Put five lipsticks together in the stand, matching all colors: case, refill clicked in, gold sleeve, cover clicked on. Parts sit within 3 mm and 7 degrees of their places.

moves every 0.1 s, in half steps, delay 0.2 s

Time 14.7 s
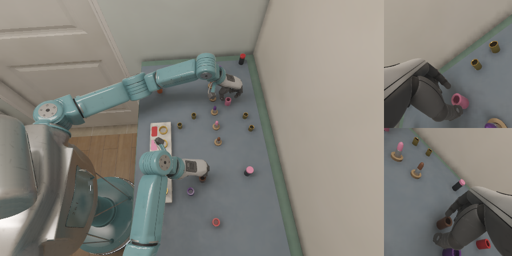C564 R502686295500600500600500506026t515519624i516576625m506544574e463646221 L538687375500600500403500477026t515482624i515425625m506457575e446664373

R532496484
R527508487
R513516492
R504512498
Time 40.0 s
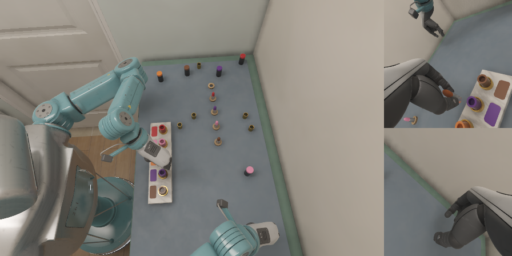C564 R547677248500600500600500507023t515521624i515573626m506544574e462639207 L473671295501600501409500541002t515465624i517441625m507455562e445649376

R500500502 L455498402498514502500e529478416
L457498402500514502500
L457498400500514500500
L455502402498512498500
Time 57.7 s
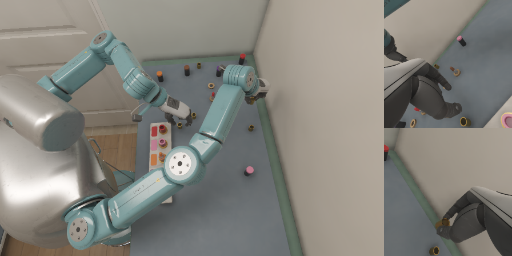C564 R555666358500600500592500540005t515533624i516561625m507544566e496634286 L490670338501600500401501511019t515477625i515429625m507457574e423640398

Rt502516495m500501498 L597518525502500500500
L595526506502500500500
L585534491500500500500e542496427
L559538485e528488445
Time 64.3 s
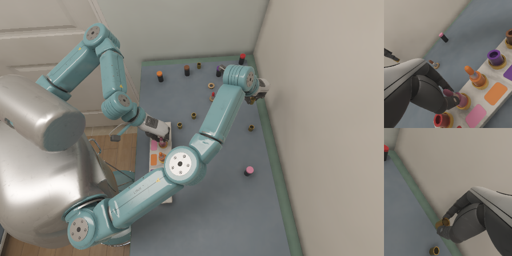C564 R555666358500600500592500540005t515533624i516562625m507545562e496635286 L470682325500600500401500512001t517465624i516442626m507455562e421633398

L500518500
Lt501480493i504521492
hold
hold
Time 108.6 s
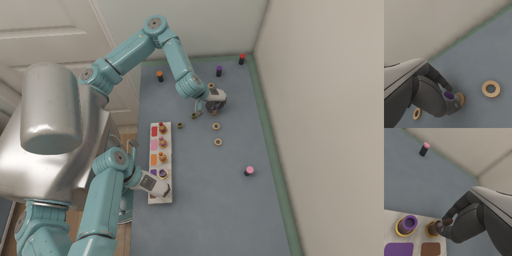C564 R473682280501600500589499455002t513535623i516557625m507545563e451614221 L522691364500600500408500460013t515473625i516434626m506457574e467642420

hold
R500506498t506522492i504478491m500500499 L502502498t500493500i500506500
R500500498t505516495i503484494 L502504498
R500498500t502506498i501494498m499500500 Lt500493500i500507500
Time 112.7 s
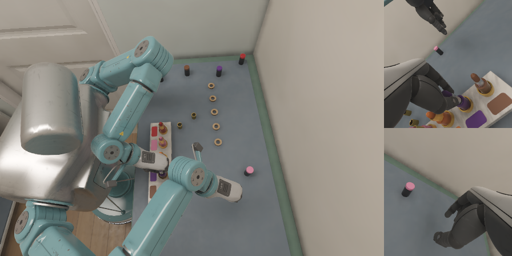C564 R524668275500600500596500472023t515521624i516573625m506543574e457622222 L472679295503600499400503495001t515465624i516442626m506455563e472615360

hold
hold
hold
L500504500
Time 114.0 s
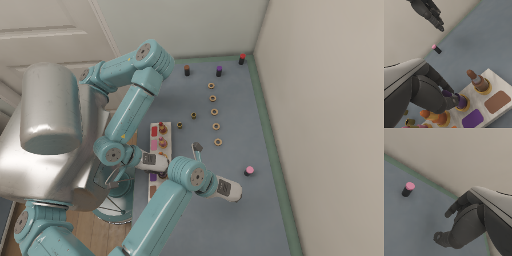C564 R524668275500600500596500472023t515521624i516573625m506543574e457622222 L472682295503600499400503494001t515465624i516442626m506455563e473616359

L498516500t505473489m500500499
L498516500
Li505527487
hold
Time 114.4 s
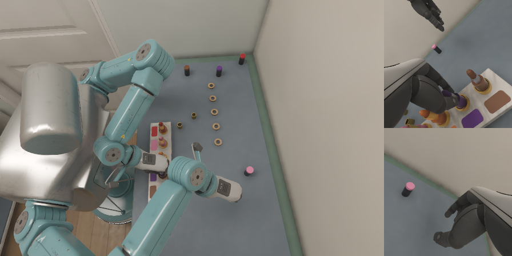C564 R524668275500600500596500472023t515521624i516573625m506543574e457622222 L472682295504600499400504494001t515464624i516443626m506455563e473617359

hold
L500506502t504476490i504524489
L502500502t503482494i503517493
L502500500t501494498i501506498
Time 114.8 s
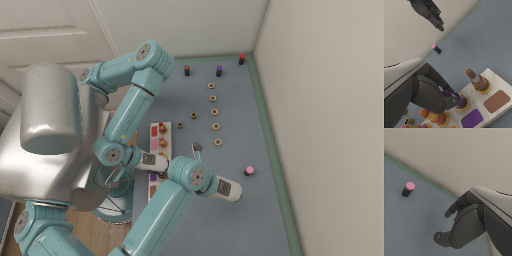C564 R524668275500600500596500472023t515521624i516573625m506543574e457622222 L472683295504600499400504494001t515465624i516443625m506455563e473617359

L500498500t499500500i499500500
Lt500501500i500499500
L500496500t500501500i499499500
L500476500t500502499i499498499
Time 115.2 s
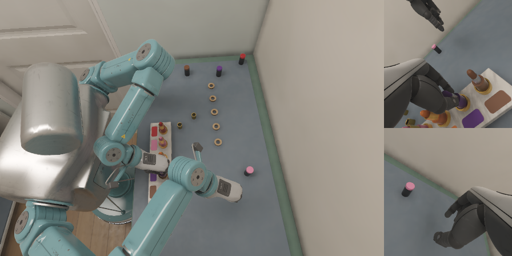C564 R524668275500600500596500472023t515521624i516573625m506543574e457622222 L472682295503600499400503495003t515466624i516442626m506455563e473617359

L502454502500498500500t500505499i499495499m500500502
L509452509t500512499i499488499
L520462518500498500500t500509500m500501507
L544476537500496500500i500493500m500501504e502494552
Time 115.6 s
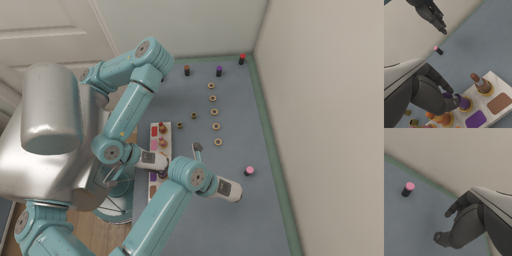C564 R524668275500600500596500472023t515521624i516573625m506543574e457622222 L472677295503600499400503494006t515469624i515439625m507455563e472615360

L565486557500494500500m500501508e508504574
L576492572500492500500t500502501i500498501e508510586
L579494576500492500500m500500505
L579496578502492500500i500499500
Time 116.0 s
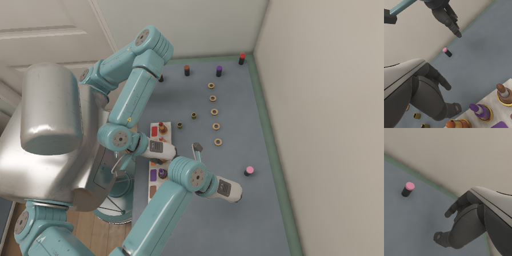C564 R524668275500600500596500472023t515521624i516573625m506543574e457622222 L481671303503600499400503491020t515478624i515429625m507456569e473614371

L577498578502492500500
L577500578500492500500
L575500580500492500500
L574500582500490500500e487522564
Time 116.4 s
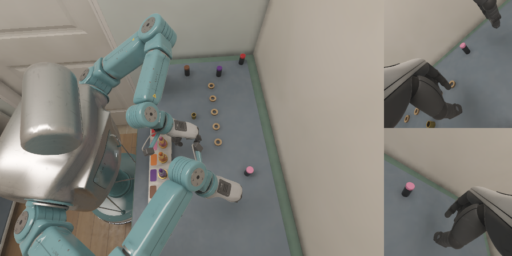C564 R524668275500600500596500472023t515521624i516573625m506543574e457622222 L497670319503600500401502485022t515479625i515427625m507456574e473618389

L572498583500490500500e484520558
L570500585500490500500e484522554
R500500502 L568502585500492500500e485522546
R494490519500496500500 L568502587500492500500e485524544
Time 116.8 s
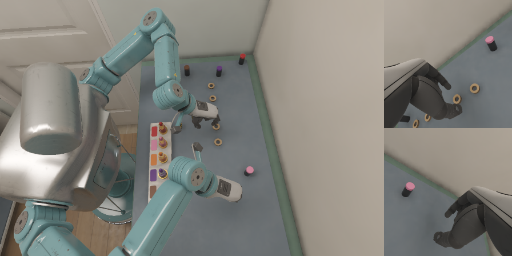C564 R524668275500600500596500472023t515521624i516573625m506543574e457622222 L513670336502600500402502479022t515479625i515427625m507456574e471623403

R487484542500490500500 L564502587500490500500t501502499i500498500e484520538
R480488571500484500500 L561504592502490500500
R474498593500478500500 L561502592502490498500t500502500i500498500
R470504606500474500500 L557504594500490498500
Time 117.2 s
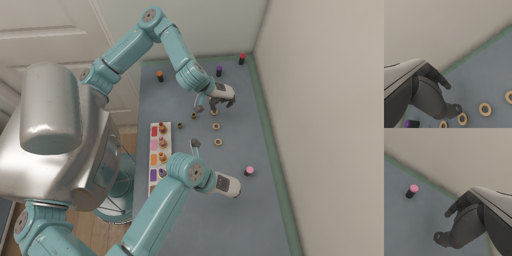C564 R522666279500600500597500475023t515521624i516573625m506543574e457621224 L528670355501600499404501472023t515479625i515427625m507456574e468628413

R468510608500474500500 L553504595500488500500
R470514608502474500500 L551504597500488500500e490510517
R470516606502474500500 L549504597500490500500
R470518606500474500500 L545506600500490500500
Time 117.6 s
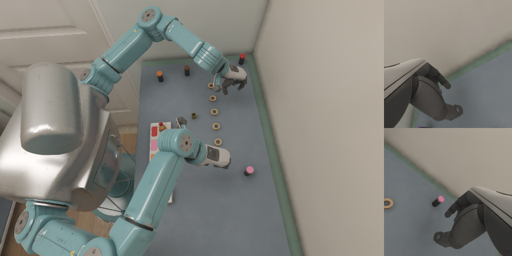C564 R517667300500600499600500493023t515521624i516573625m506543574e461620235 L540671375501600500406501465026t515482625i515425625m507456574e465633419

R470520606500474500500 L540508602500488500500
R470524606500476500500 L536510603502488500500
R469526604502476500500e514532571 L532510603502488498500e497508508
R469530604502474500500 L528514604500488498500e498508504
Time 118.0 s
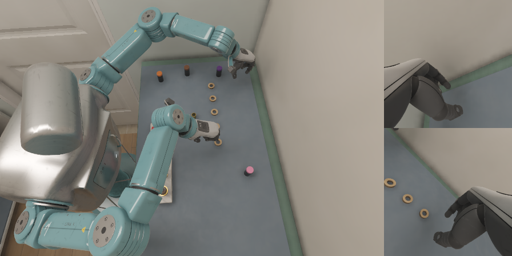C564 R510671323500600499599500512023t515521624i516573625m506543574e464622250 L550672397500600499410500457026t515482625i515425625m507456574e464636422

R471536602502476500500 L522514604500488500500e498514504
R472542596500478500500 L515520601500488500500e506512501
R477548583500480500500 L512524589502490500500
R484548554502486500500 L507526562502494500500
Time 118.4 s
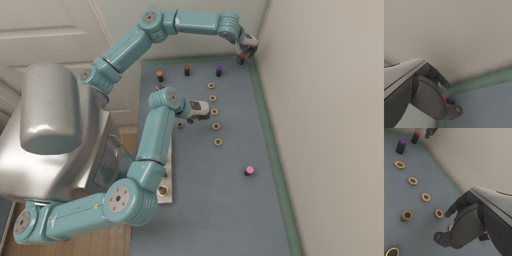C564 R503678348500600500595500532023t515521624i516573625m506543574e466630270 L556676422500600499414500449026t515481625i515425625m507456574e464639423

R491546525e506534519 L504528532
R499528508502498500500e506524501 L501520512500498500500
R498510502e504512500
hold
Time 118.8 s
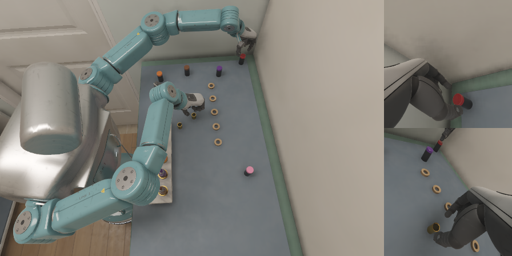C564 R500688358500600500592500539023t515521624i516573625m506543574e466636276 L558681433500600500416500446026t515481625i515425625m507456574e464641423

hold
R502506498
R502516498t500503500i500498500e506518497
R502522500t500502500i500499500
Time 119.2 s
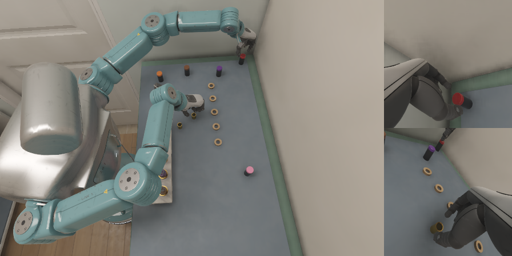C564 R500688358500600500592500540023t515521624i516573625m506543574e466637275 L558682433500600500416500445026t515481625i515425625m507456574e464642423

R500522500t500507499i500494499m500500499
R500516500t500502500i500497500m500500501
R500512500t500504499i500495499m500501500e504516500
Rt499499501i499501501m500500501e504516500
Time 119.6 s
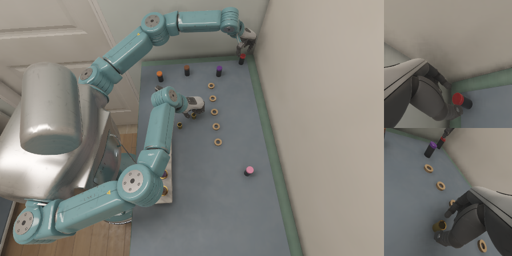C564 R500692358500600500592500540019t516523624i516571625m506543574e467640275 L558682433500600500416500445026t515481625i515425625m507456574e464641423

R500502500t500502500i500497500
Rt501508498i501492498m500500497
Rt500499500i499500500m500501500
Rt499500501i499500501m500500501
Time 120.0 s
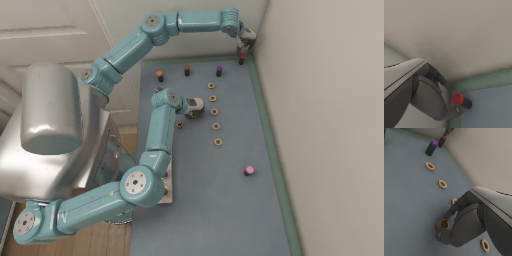C564 R500694358500600500592500540016t515525624i515569625m506543574e468642275 L558682433500600500416500445026t515481625i515425625m507456574e464642423

R500502500t499500501i499500501m500500502
R500504500i500496500
Rt500505500i500494500
Rt500504500i500495500
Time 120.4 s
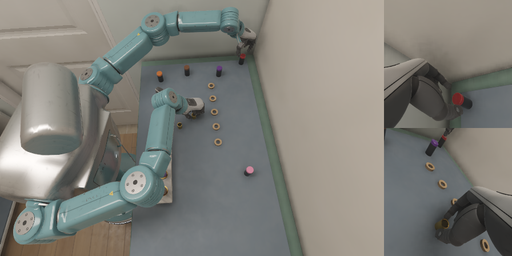C564 R500694358500600500592500540013t515527624i515567626m506543574e468642275 L558682433500600500416500445026t515481625i515425625m507456574e464642423

Rt500504500i501495500
R500496498t500502499
R497476490500502500500t501508498i502491497m500500498
R491454475500504500500t501513496i502486495m500500497
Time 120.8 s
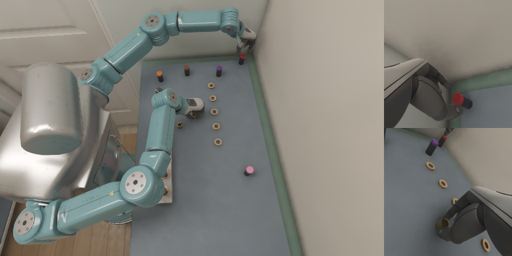C564 R500694358500600500592500540007t515531625i515562626m506543574e468642275 L558682433500600500416500445026t515481625i515425625m507456574e464642423

R482442448500510500500t502515495i502485494m500500497
R475442424498514500500t502517495m500500497
R470448411498518500500i502486495m500500497
R467456405500518500500m500500497
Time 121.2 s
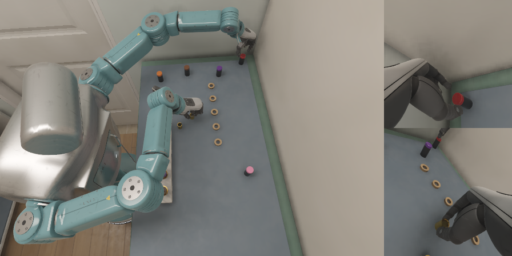C564 R498686352500600501593500536006t515531624i516560625m506544572e468637269 L558682433500600500416500445026t515481625i515425625m507456574e464642423

R467462401500520500500m500500497
R467466399498520502500
R464468397498520502500m500500497
R464472397498520500500
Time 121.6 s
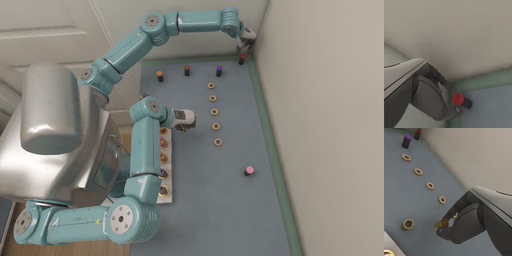C564 R491676333501600501597499524006t515532624i516560625m506544568e467629252 L558682433500600500416500445026t515481625i515425625m507456574e464642423

R464474397498520500500
R464476397498520502500m500500497
R464480395498520502500
R466484395498520502500
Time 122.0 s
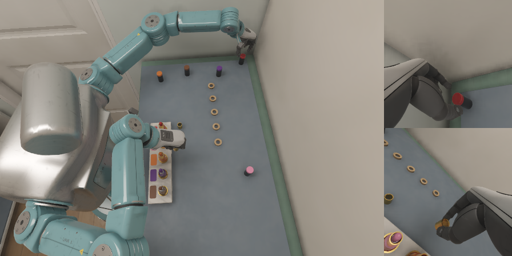C564 R484670311501600501600499509006t515532624i516560625m507544566e463624235 L558682433500600500416500445026t515481625i515425625m507456574e464642423

R467490401498520502500m500501499
R470496413498518502500
R479508440498512500500
R488518465498508500500
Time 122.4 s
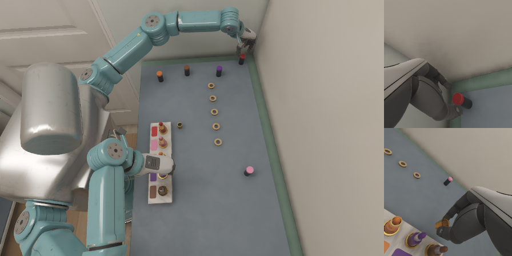C564 R476667289501600501600500495006t515532624i516560625m507544563e455624217 L558682433500600500416500445026t515481625i515425625m507456574e464642423

R494516485
hold
hold
hold
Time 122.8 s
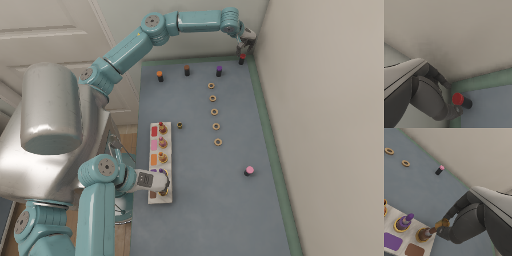C564 R473669280500600500599500489006t515532624i516560625m507545563e451626210 L558682433500600500416500445026t515481625i515425625m507456574e464642423

R498506500 L502510500
R496514500 L502518500
R498522500 L502526500
R500526500 L500528500t500496500i500502500
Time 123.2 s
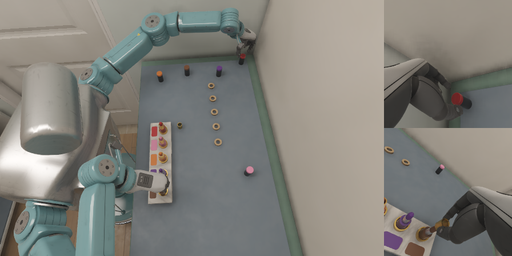C564 R473670280500600500599500488006t515532624i516560625m507545563e451626210 L558684433500600500416500445026t515481625i515425625m507456574e465642423

R500524500e504508498 L500528500t500496499
R500520500e502504498 L500526500t501491498i501507499m500500499
R500516500 L500518500t500499500i500500501m500500501
R500512500 L500512500t500495499i500505499m500500499
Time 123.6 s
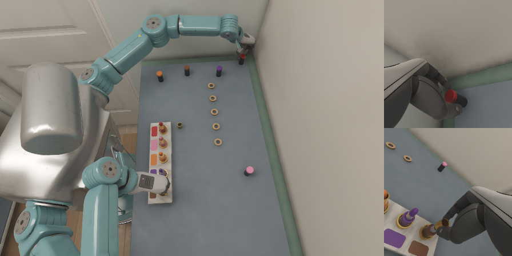C564 R473675280500600500599500489006t515532624i516560625m507545563e452628210 L558689433500600500416500445022t515478624i515427625m507456574e464644424

R500510500 Lt500503501i500499501m500500501
R500510500
Lt500503501
hold
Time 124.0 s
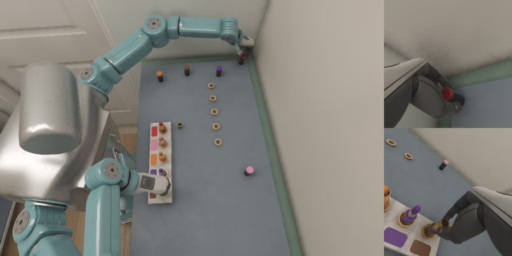C564 R473678280500600500599500489006t515532624i516560625m507545563e453629210 L558691433500600500416500445017t515475624i515429625m507456574e464645424

hold
R500506500 L500502500t500496500i500505500
R500512500 Lt500494500i500507500
R500514500 L500502500t500494500i500507500
R500512500t502512497i502489497 Lt500495500i500507500
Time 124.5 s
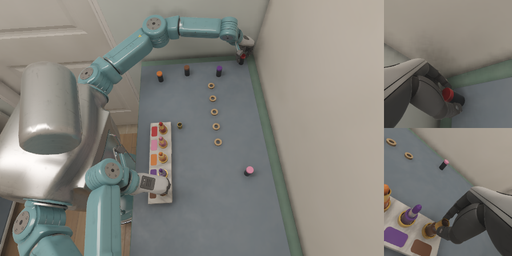C564 R473679280500600500599500488006t515532624i516560625m507545563e453629210 L558691433500600500416500445019t515477625i516429626m507456574e464645424

R500510500t501504499i501496499 Lt500495500i500507500
Rt500499500i500501500 L500496498t500497499i500505498
R500502500t500498500 L501476490t500491497i501510496m500500498
R500498500t500498500i500501500 L501454476500502500500t501485495i502515494m500500497
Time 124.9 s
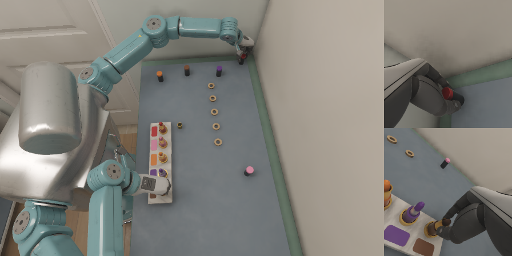C564 R472681280500600500599500489007t516532624i516561626m507545563e454631210 L558691433500600500416500445011t515472625i515436627m507456574e464645424

R500478498t500498500i500502500 L500440448502506500500t501483495i502515495
R500456500t500495500i500506500m500500502 L498440424502510500500m500500497
R500438500t500491500i500510500m500500504 L490444409500512500500m500500497
R500436500t500493500m500499504 L479452404500512500500m500500497e496470496
